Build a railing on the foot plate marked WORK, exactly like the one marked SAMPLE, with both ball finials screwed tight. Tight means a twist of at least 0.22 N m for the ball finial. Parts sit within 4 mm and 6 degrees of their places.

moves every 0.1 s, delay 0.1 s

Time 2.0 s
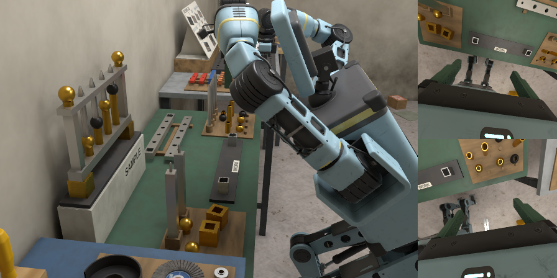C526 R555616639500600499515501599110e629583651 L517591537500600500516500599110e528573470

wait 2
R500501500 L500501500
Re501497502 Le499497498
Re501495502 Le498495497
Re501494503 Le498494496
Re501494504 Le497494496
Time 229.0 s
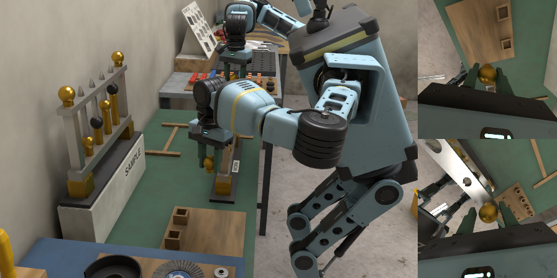C526 R525616602501600499416502555052e547557676 L503631486498600499419499558037e552585428

L512468538
L511467537501499500500e474483516
L511467537
L512468537501499499500
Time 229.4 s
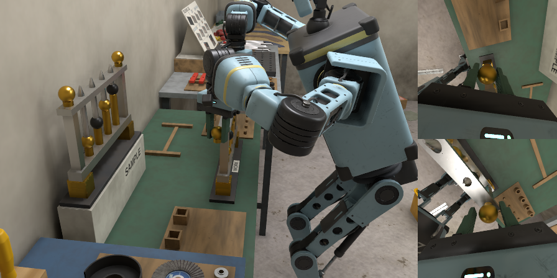C526 R525616602501600499416502555052e547556676 L508617502498600500418499557037e540578436

L512470537
L509480531500499500500
L507492524
L505504515501499500500
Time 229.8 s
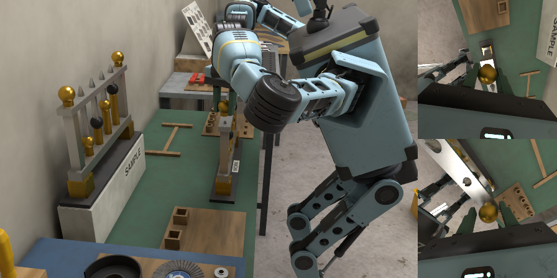C526 R525616602501600499416502555052e547556676 L512607517498600500417499555037e530572445

L502511506
L500509501
L500503500
hold
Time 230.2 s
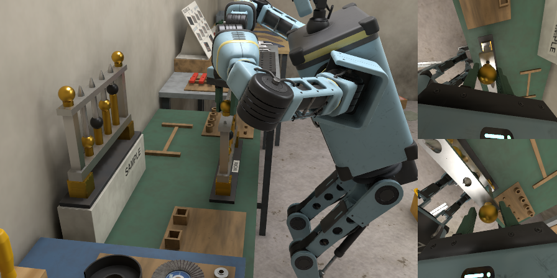C526 R525616602501600499416502555052e547556676 L513610519499600501416498555037e530573446

hold
L500501500
L499502499
L498504499500500499500e501500499
L498505499500500498500e501498500
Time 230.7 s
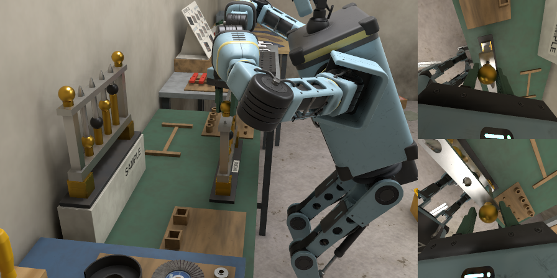C526 R525616602501600499416502555052e547556676 L513610519499600501416499555037e530574446

L499505499e501500499
L500505499
L500506500
L499505500
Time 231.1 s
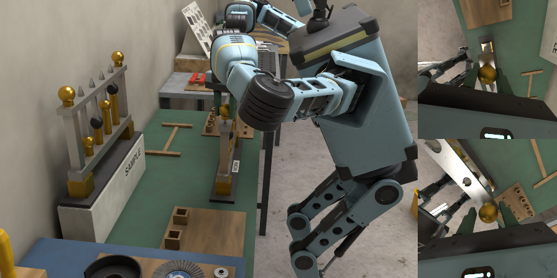C526 R525616602501600499416502555052e547556676 L513613519500600501416500555037e530574445

L499505500
L500505500
L500505500
L500500500
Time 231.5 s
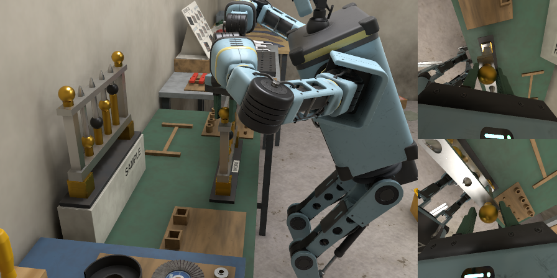C526 R525616602501600499416502555052e547556676 L513615519500600500416500555037e530575445

hold
hold
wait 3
R500500500500500500460
R500500500500500500460
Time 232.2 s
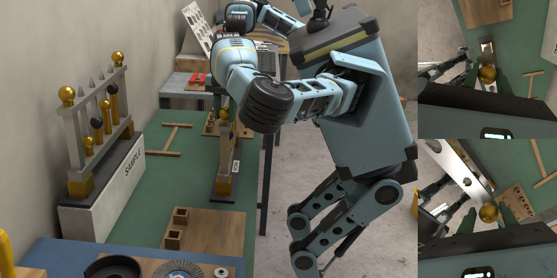C526 R525616602501600499416502555052e547556676 L513615519500600500416500555037e530575445

R500500500500500500460
R500500500500500500462
R500500500500502500500 L500500500500502500500
R500500500500520500500 L500500500500517500500
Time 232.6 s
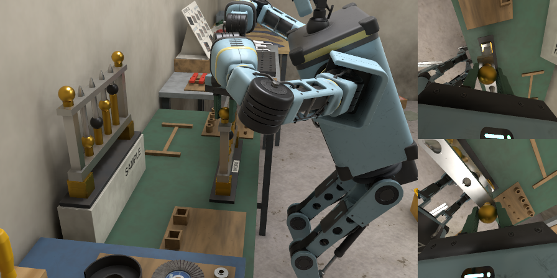C526 R525616602501600499417502555037e547556676 L513615519500600500417500555037e530575445

R500500500500541500500 L500501500500535500500
R500500500500551500500e505487497 L500501500500544500500
R500500499500553500500 L500501500500546500500
R501500499500553500500 L500501500500546500500e499502501
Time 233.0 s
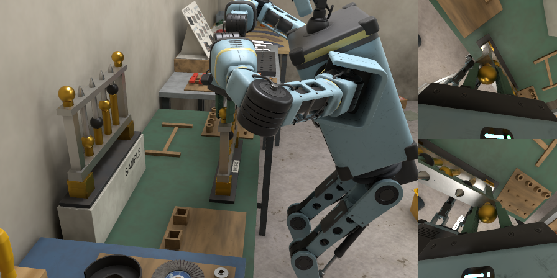C526 R525616602501600499463501593037e549552675 L513615519500600501455500589037e529577446

R501500499500553500500 L500501500500545500500
R501500499500553500500e506486496 L500501499500545500500
R500500499500553500500 L500501499500546500500
R500500499500553500500e507485495 L500501499500546500500e499503501
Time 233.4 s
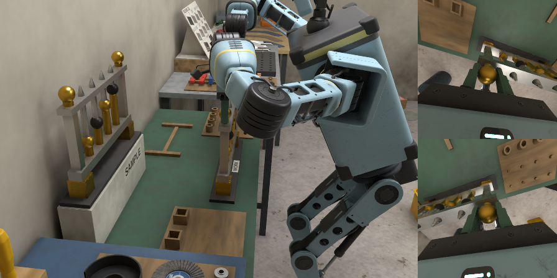C526 R525616602501600499541501591037e551546674 L513615519500600501523499597037e529579446

R500500499500553500500 L500501499500545500500
R500500499500553500500 L500501499500545500500
R500500499500551500500e506485492 L500501499500544500500
R500500498500533500500 L500501499500529500500
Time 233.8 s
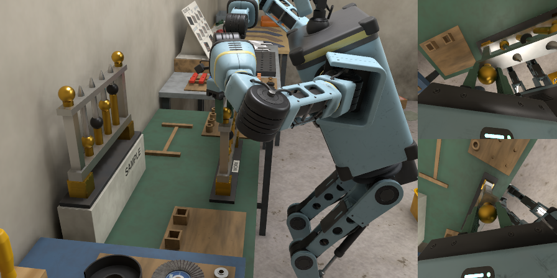C526 R525616602501600498594500534037e554540671 L513615519501600501579499561037e528581446

R500500498500512500500
R500500498500502499500
hold
R500500499500500500500
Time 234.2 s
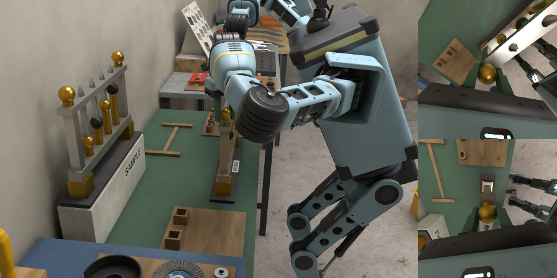C526 R525616602501600499599500513037e555539671 L513615519501600501589499546037e528581446

hold
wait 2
R500500499500500500500
hold
hold
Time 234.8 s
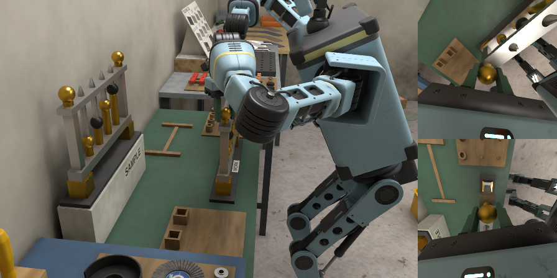C526 R525616602500600499599500512037e555539671 L513615519501600501589499546037e528581446

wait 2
R500500499500499500515 L500501499500500500515
R500500499500499500514 L500501499500500500514
hold
R500500500500500500500
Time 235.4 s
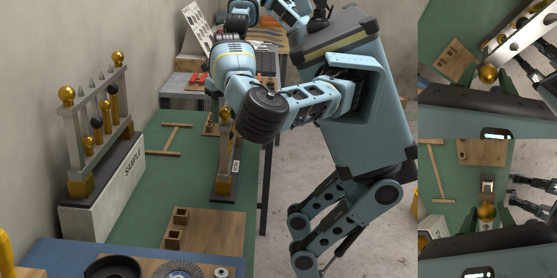C526 R525616602500600498599500513051e555539671 L513615519501600501589499546051e528581446

R500500500500488499500e494512505 L500500501500488500500
R500500499500469499500 L500500501499467500500
R499501499500457500500 L499500500499453500500
R499500500500453500500 L500500500500448500500e502494499
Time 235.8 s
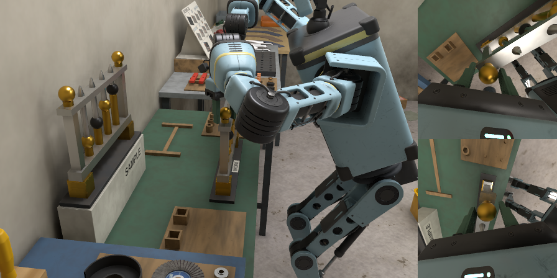C526 R525616602501600498591500542051e552545673 L513615519500600500569500572051e528581446

R500500500500452500500 L500500500500447500500
R500500500500452500500 L500500500500448500500
R500501500500453500500 L500501500500448500500e502495498
R500500500500453500500 L500500500500448500500
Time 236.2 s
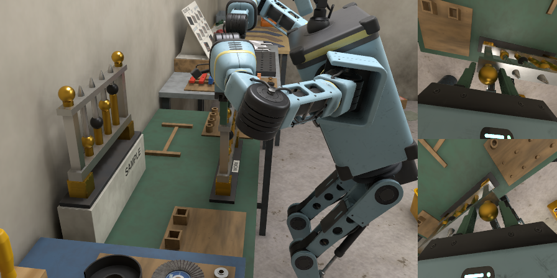C526 R525616602501600498540501592051e549551675 L513615519500600500497500600051e529578446

R500500500501453500500e496509502 L500499500500448500500
R500500500501453500500 L500499500500448500500
R500500499500452500500 L500500500500448500500
R500501500500452499500 L500501500500448500500e502494497
